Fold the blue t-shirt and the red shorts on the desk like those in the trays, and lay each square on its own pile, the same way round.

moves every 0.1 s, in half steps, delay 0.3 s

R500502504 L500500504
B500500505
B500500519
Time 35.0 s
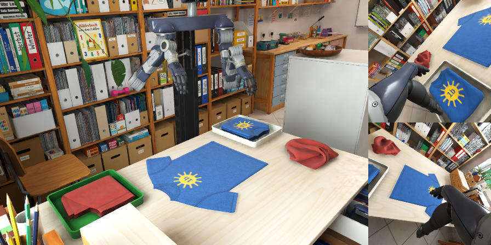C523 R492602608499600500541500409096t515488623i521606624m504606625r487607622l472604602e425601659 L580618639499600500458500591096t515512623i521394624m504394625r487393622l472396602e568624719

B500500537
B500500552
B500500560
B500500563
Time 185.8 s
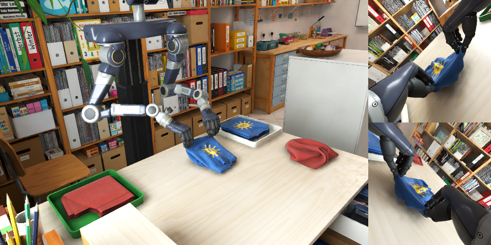C523 R498658558528595488587469462000t515537625i522552626m503553626r487547621l472549609e380620579 L527658584509595470473531591000t515459625i521445626m504450626r487453622l472451609e467625686

R499484498 L504482495497500499500
R497488499497500499500 L502488499
L501496502
L499500503
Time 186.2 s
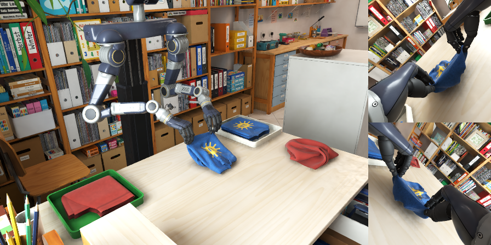C523 R500652556530594487586467461000t515537625i522552626m503553626r487547621l472549609e381620579 L529652582510594468472533590000t515459625i521445626m504450626r487453622l472451609e468625685

hold
hold
hold
hold
hold
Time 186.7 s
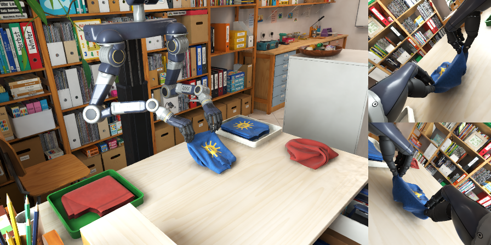C523 R500650555531594486586466461000t515537625i522552626m503553626r487547621l472549609e381620579 L529650581510594468472534590000t515459625i521445626m504450626r487453622l472451609e469625685

hold
R495496503 L500496504
R496488500500502500500 L502488504
R495480498 L504480500500498500500
R495474496497504499500 L508474498500496500500
R496468493497504499500 L510466497
R497464490498504501500 L511462499500496500500
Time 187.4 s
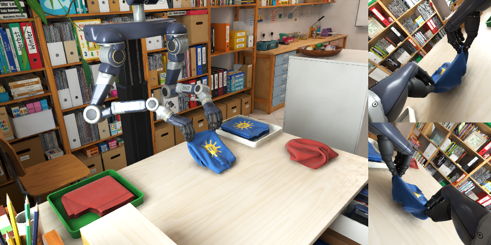C523 R501648555531594486585467460000t515537625i522552626m503553626r487547621l472549609e382621579 L530649581510594468472534590000t515459625i521445626m504450626r487453622l472451609e470626684

R497462490 L512462496
R497464490500504500500 L512462496500496500500
R497468490500504500500 L513462495
R497470490i497479490 L512462493499496498500
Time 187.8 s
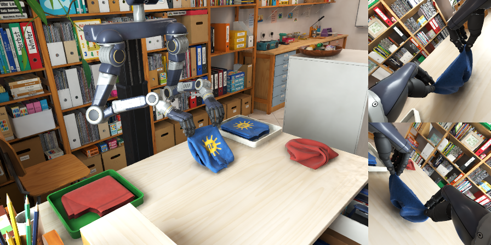C523 R502640552530594485584466459000t515537625i522552626m503553626r487547621l472549609e385622579 L532641580511594468469534589000t515459625i522445627m504450626r487453622l472451609e473627682

R499468489498504501500 L511462492
R501466488 L511462492
R504466486e539486438 L514464492500498500500
R508464485497502499500e537480426 L515464490
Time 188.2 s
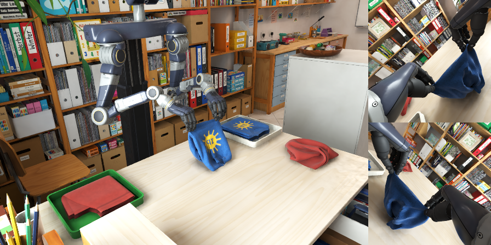C523 R504632550530594485584466457000t515538625i522553626m503553626r487547621l472549609e391624581 L535632577512594468467534588000t515459625i522444627m504450626r487453622l472451609e478628678

R508464485 L515464490502498499500
R509464484500502500500 L515464490502496499500
R509464484500504500500 L517464489
R509464484 L517464489
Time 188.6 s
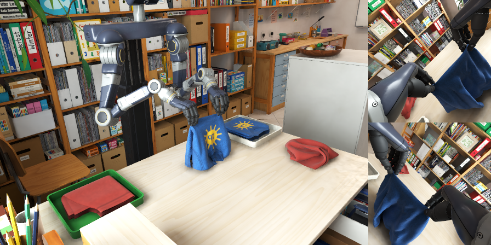C523 R507624546530594484583466456000t515538625i521553627m503553626r487547621l472549609e397623575 L538624574512594468466534588000t515459625i522444627m504450626r487453622l472451609e486628672

R510464481 L517464489
R510466481 L516466487
R509468484 L516470487
R509472484498502501500 L515472490499498498500
